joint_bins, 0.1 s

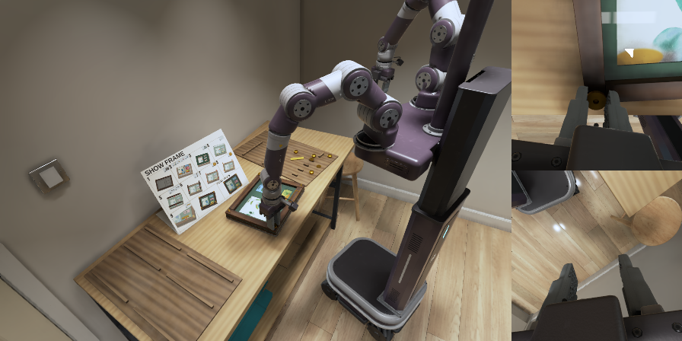R joints 18 -2 27 124 1 31 -98, 314 -267 317, 1 0 -100, 98 -18 1, 50. L joints 63 44 47 76 -1 13 -55, 228 514 63, 0 1 -100, 11 -99 -1, 22. Torso joints 843. Base. Camera -336 969 870, 65 -46 -60, -63 -77 -9

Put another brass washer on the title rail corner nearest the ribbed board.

128 128 128 128 128 128 128 137 128 130 128 127 128 127 128 44 128 128 128 128
